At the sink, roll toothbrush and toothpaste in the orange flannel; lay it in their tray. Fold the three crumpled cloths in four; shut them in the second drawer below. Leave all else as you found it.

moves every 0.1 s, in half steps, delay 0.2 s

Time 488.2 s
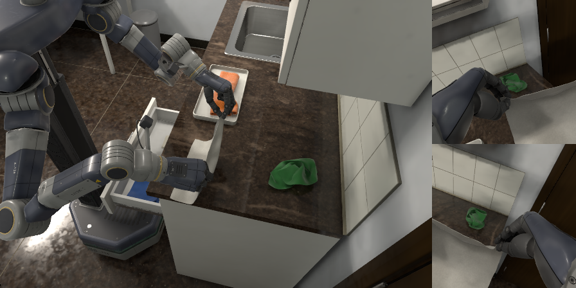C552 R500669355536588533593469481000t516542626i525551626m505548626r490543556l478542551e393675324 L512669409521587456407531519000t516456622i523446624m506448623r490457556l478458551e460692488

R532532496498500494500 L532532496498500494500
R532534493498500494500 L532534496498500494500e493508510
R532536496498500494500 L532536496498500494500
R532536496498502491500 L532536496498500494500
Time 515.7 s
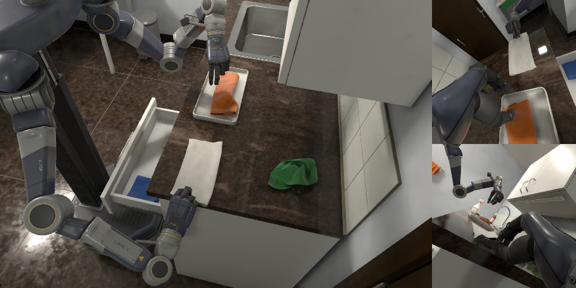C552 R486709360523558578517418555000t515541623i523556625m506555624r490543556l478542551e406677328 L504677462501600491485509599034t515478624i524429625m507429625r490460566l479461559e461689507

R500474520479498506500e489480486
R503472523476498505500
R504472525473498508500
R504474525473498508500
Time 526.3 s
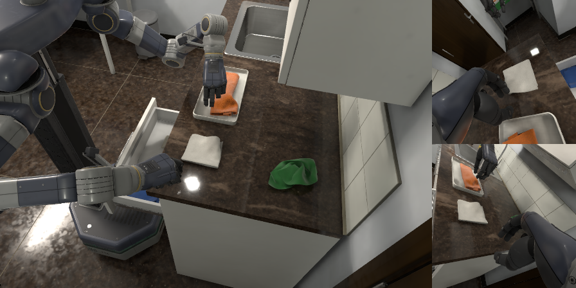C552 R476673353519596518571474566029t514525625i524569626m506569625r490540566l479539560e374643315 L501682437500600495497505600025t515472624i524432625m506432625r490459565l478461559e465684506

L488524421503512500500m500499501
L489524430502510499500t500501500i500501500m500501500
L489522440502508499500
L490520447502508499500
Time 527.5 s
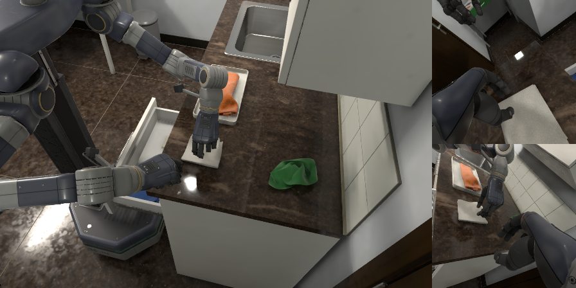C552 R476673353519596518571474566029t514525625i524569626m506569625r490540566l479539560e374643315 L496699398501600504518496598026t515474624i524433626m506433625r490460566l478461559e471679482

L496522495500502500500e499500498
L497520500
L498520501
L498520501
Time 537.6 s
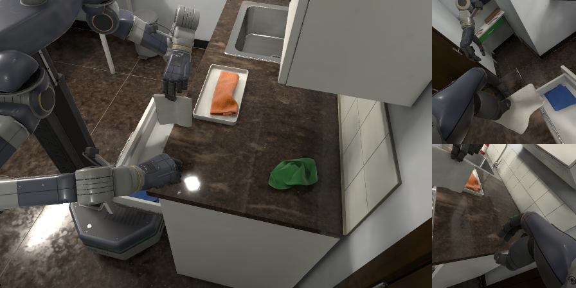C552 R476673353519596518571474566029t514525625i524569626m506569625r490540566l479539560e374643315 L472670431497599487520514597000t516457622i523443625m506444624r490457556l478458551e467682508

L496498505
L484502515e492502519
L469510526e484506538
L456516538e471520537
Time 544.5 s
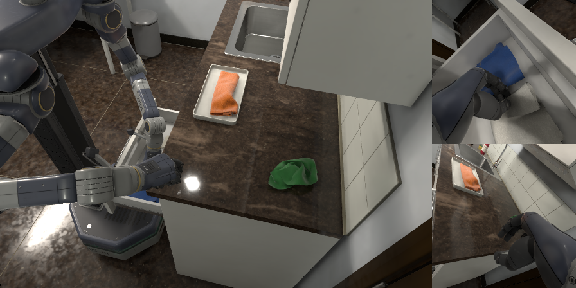C552 R476673353519596518571474566029t514525625i524569626m506569625r490540566l479539560e374643315 L441781427503599517520483596000t516457622i523443625m506444624r490457556l478458551e419708513

L497494492509500498500
L496492488510500497500
L496492488513500497500
L496492488515500496500
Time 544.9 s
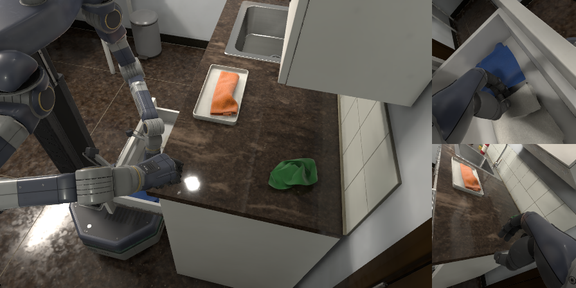C552 R476673353519596518571474566029t514525625i524569626m506569625r490540566l479539560e374643315 L441781427504598521520479596000t516457622i523443625m506444624r490457556l478458551e417709509

L496494488515500496500
L496494491513500497500
L495494494510500497500
L498494497506500498500
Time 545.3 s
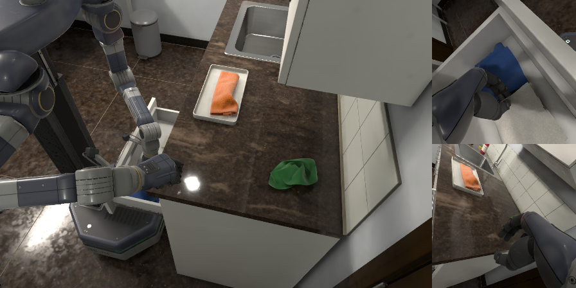C552 R476673353519596518571474566029t514525625i524569626m506569625r490540566l479539560e374643315 L440779424506594532519467592000t516457622i523443625m506444624r490457556l478458551e409711498

hold
L498498501502500499500
hold
hold
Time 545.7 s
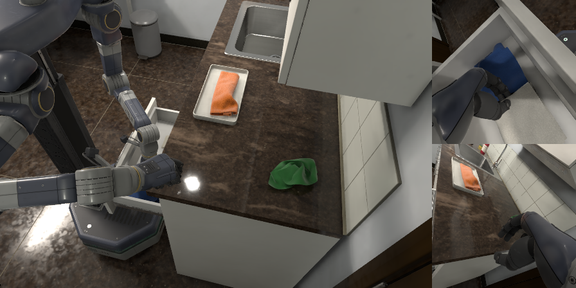C552 R476673353519596518571474566029t514525625i524569626m506569625r490540566l479539560e375643315 L440778423507593536519463591000t516457622i523443625m506444624r490457556l478458551e404712492

hold
hold
L501502502
hold
L498500501
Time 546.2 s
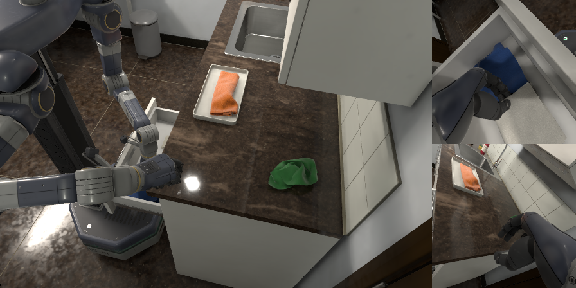C552 R476673353519596518571474566029t514525625i524569626m506569625r490540566l479539560e374643315 L440778423508593537519462591000t516457622i523443625m506444624r490457556l478458551e403712491

hold
hold
L499502506
L500506507
L500508510t501488495
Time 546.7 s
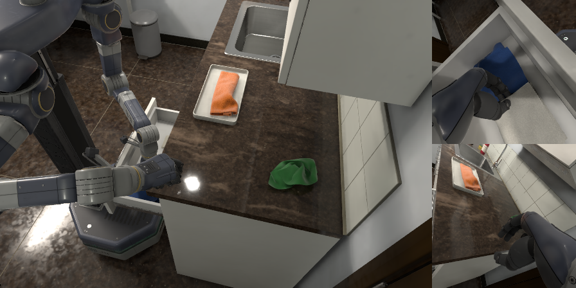C552 R476673353519596518571474566029t514525625i524569626m506569625r490540566l479539560e374643315 L440778423508593537519463591000t516457622i523443625m506444624r490457556l478458551e403711491

L501508512i499507498m499506498
L501508512
L501506512t501490496i499506498
L500502510t501492497i500505498m500505498
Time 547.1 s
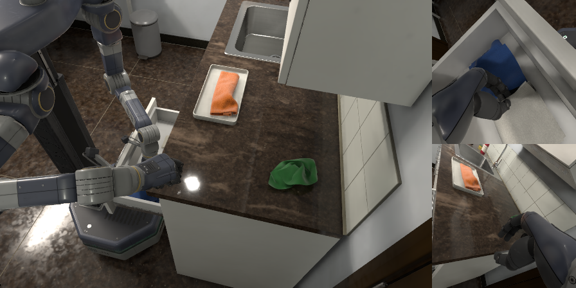C552 R476673353519596518571474566029t514525625i524569626m506569625r490540566l479539560e374643315 L441780425508593537519462591000t516458622i523443625m506443624r490457556l478458551e405712493

L499498508498500501500t500494498m500504498
L499498506t500497499i500503499m500502499r500501502l500501501
L499496506496500501500t499505501i500498500m500497500r500501504l501502506
L499496506t499511502i500494501m501493501r500503507l501502505
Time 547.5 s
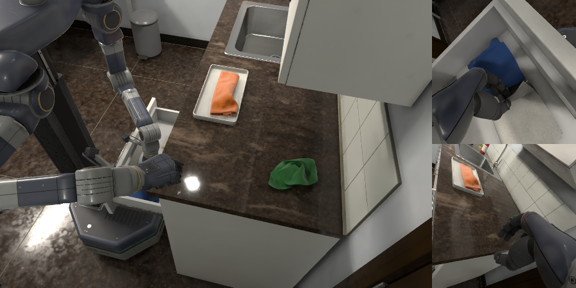C552 R476673353519596518571474566029t514525625i524569626m506569625r490540566l479539560e374643315 L441780426507593536519463591000t516458623i524443625m506444625r490457556l478458551e407712496

L499494506496500501500m501494501r500502507
L500488503493500500500t500509501i500494501m500494501r500501505l500500502
L500482503493500500500t500504500i500497500m500497500r500500502e512498519
L498474501494500502500t500503500i500497500m500497500r500500502l500500502e511498517
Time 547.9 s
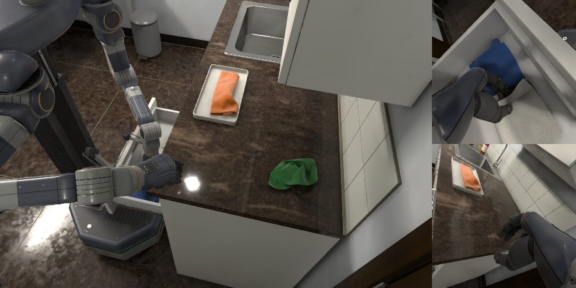C552 R476673353519596518571474566029t514525625i524569626m506569625r490540566l479539560e374643315 L441779427507594533519466592015t515468625i524438625m507437625r490460564l479461556e411711500

L500468503494500502500t500503500i500498500l500500502e516496521
L498462504491500502500t500503500i500497500m500498500e515494523
L498458504491500502500l500500501e514492525
L501452504491500502500i500499500
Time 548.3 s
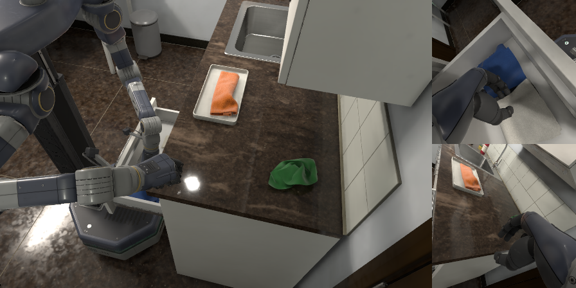C552 R476673353519596518571474566029t514525625i524569626m506569625r490540566l479539560e374643315 L441773427506596528520471594023t515472624i524434626m506434626r490460566l478461558e415710505

L500446507491498502500t500501500m500499500
L500436513491496502500
L499428518491496502500l501500501e510490530
L500422520491496502500
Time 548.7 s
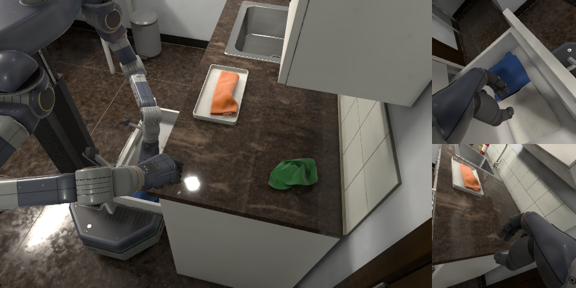C552 R476673353519596518571474566029t514525625i524569626m506569625r490540566l479539560e374643315 L441762427504598522519478596026t515474624i524433626m506433625r490460566l478461559e419708512

L500418520491496502500i500499500
L500416520491496502500
L500414520491494502500e493496510
L502416519492494503500e489502498
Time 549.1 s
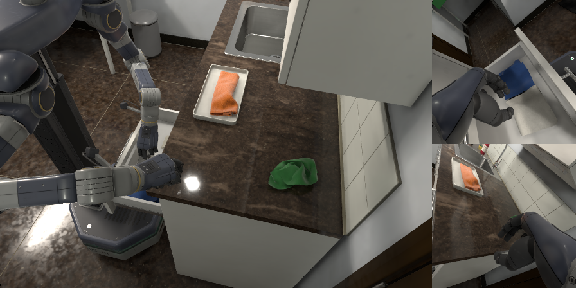C552 R476673353519596518571474566029t514525625i524569626m506569625r490540566l479539560e374643315 L441745431503599515516485598027t515474624i524432626m506432625r490460566l479461560e421706519

L501418517492494503500e489508486
L501416512493492500500e486516465
L506414508494492499500e486522443
L506420508496492501500e512514446
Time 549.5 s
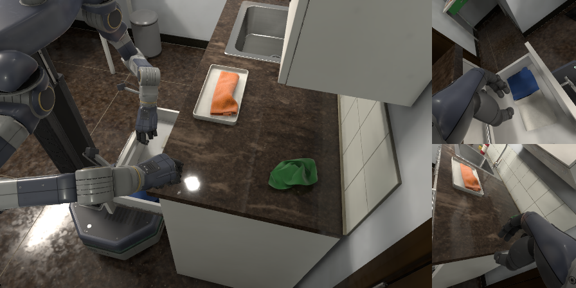C552 R476673353519596518571474566029t514525625i524569626m506569625r490540566l479539560e374643315 L442726434501600508511492599027t515474624i524432626m506432625r490460566l479461560e419706519

L508426507497492502500e558496481
L513426507497490500500e598476506
L519422505496488501500e610464506
L520424503494488499500
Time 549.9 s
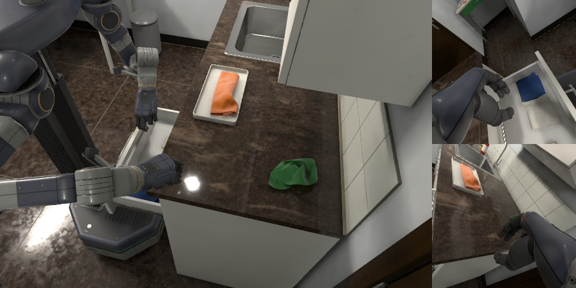C552 R476673353519596518571474566029t514525625i524569626m506569625r490540566l479539560e374643315 L444708435500600505505495600027t515474624i524432626m506432625r490460566l479461560e423708511

L520436500494488499500
L522452499493486500500
L525466496493486500500
L531474494492486499500
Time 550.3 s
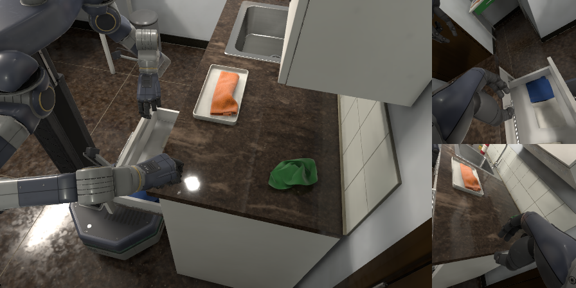C552 R476673353519596518571474566029t514525625i524569626m506569625r490540566l479539560e374643315 L448693435500600501496499600027t515474624i524432626m506432625r490460566l479461560e444700511

L537476492490484497500
L541478488490482497500
L546480485489482498500
L549482482488482497500
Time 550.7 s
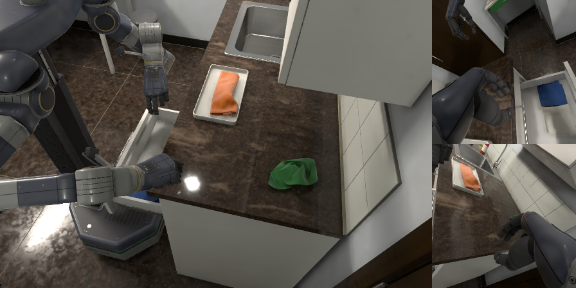C552 R476673353519596518571474566029t514525625i524569626m506569625r490540566l479539560e374643315 L456687433501600494484506599027t515474624i524432626m506432625r490460566l479461560e450697511

L553482480489484496500
L557484479489482496500
L559486478486482495500
L560486477486482495500
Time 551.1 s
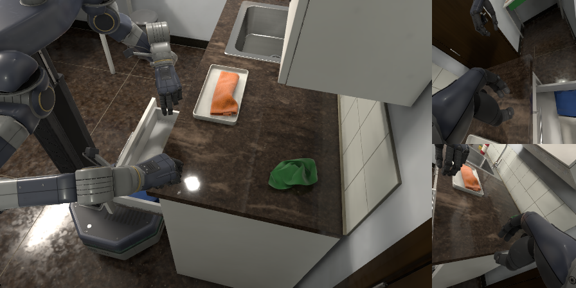C552 R476673353519596518571474566029t514525625i524569626m506569625r490540566l479539560e374643315 L468683428504599486471514595027t515474624i524432626m506432625r490460566l479461560e453695509

L560488477488482494500
L562492475488482494500
L561494474488482494500
L559494475488482494500
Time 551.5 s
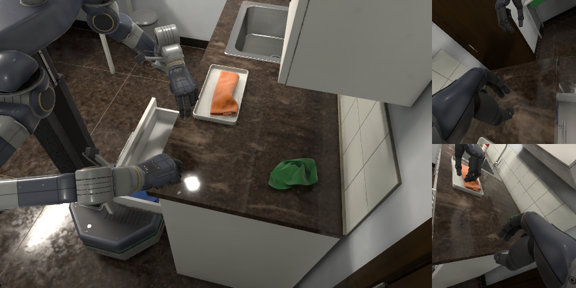C552 R476673353519596518571474566029t514525625i524569626m506569625r490540566l479539560e374643315 L482680422510597478459524588027t515474624i524432626m506432625r490460566l479461560e455695507

L556496475490482493500
L555498476488484491500
L556500475488484491500
L559506472490484490500
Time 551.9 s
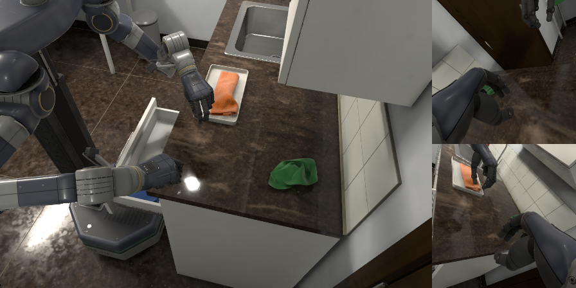C552 R476673353519596518571474566029t514525625i524569626m506569625r490540566l479539560e374643315 L495679416517594472449533580027t515474624i524432626m506432625r490460566l479461560e456694504

L563510470490484490500
L566514467487482490500
L566516465489482488500
L568520463489482488500
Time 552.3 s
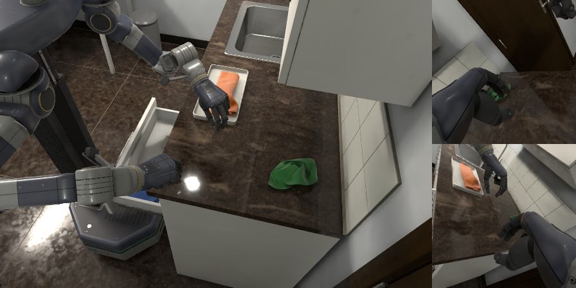C552 R476673353519596518571474566029t514525625i524569626m506569625r490540566l479539560e374643315 L510681409527591468442542570027t515474624i524432626m506432625r490460566l479461560e456695500

L569522462487482487500
L553518470490486490500
L525508486495492494500
hold
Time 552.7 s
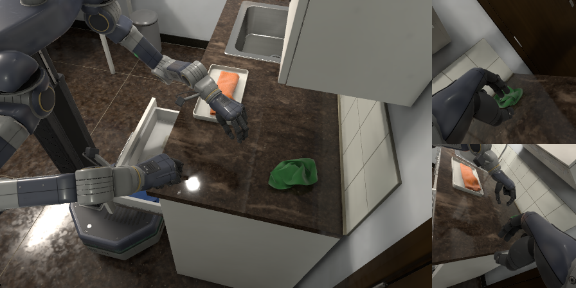C552 R476673353519596518571474566029t514525625i524569626m506569625r490540566l479539560e374643315 L526686400539585465438552558027t515474624i524432626m506432625r490460566l479461560e457695494

hold
hold
hold
L527510487495494496500
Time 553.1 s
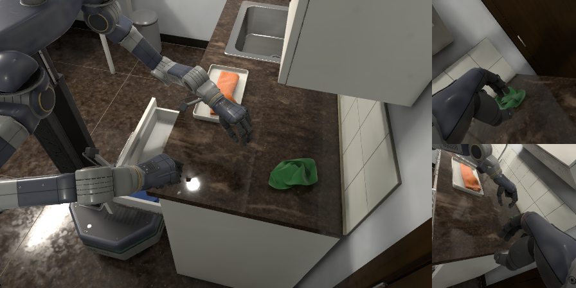C552 R476673353519596518571474566029t514525625i524569626m506569625r490540566l479539560e374643315 L528686399541584465438554556027t515474624i524432626m506432625r490460566l479461560e457695492

L555520470491486492500
L559524465492484489500
L553520467492486489500
L548518474493488490500
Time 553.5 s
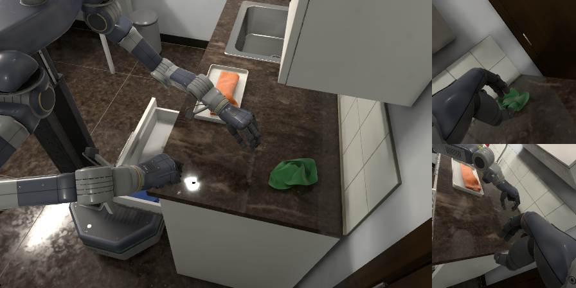C552 R476673353519596518571474566029t514525625i524569626m506569625r490540566l479539560e374643315 L536689394547581464436559550027t515474624i524432626m506432625r490460566l479461560e457695488

L540516477493490490500
L531514481494492492500
L523510487496494495500
L512504496498496497500
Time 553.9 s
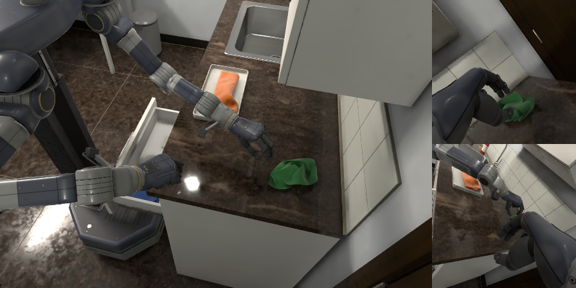C552 R476673353519596518571474566029t514525625i524569626m506569625r490540566l479539560e374643315 L546693388555576465437565541027t515474624i524432626m506432625r490460566l479461560e457693480

hold
L498498504
hold
hold
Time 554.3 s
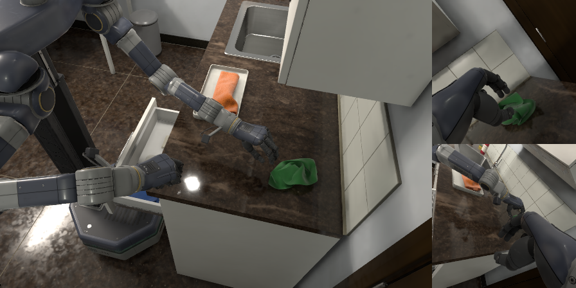C552 R476673353519596518571474566029t514525625i524569626m506569625r490540566l479539560e374643315 L549694387557574465437567539027t515474624i524432626m506432625r490460566l479461560e457693476

hold
hold
L497496502
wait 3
R502498503 L491494512t500501500m500499500e505500514
R507498502i500499500 L483488521501500502500e503504523
